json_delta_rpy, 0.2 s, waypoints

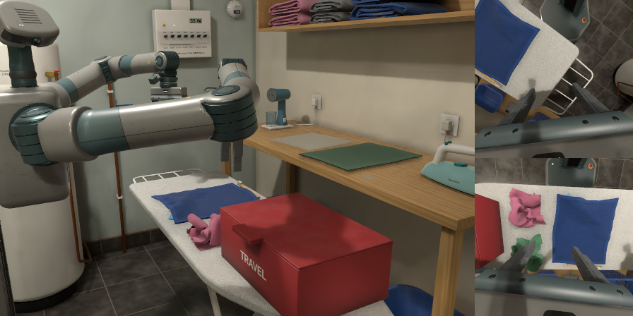R 560 -194 1044, -3 3 -100, 12 99 3, 96. L 526 239 1064, -2 -4 -100, -68 73 -2, 96. Base. Camera 38 -1261 1369, 44 86 -25, 89 -46 -2

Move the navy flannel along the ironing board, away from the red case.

{"right": {"position": {"x": 20.6, "y": 4.7, "z": -19.5}, "rotation": {"roll": 0.4, "pitch": 1.3, "yaw": -17.1}, "grip": 0.66}, "left": {"position": {"x": 29.0, "y": -40.2, "z": -23.1}, "rotation": {"roll": -0.8, "pitch": 0.5, "yaw": 9.8}, "grip": 0.66}, "base": {"forward": 0.0, "left": -0.1, "turn_left": 0.0}}
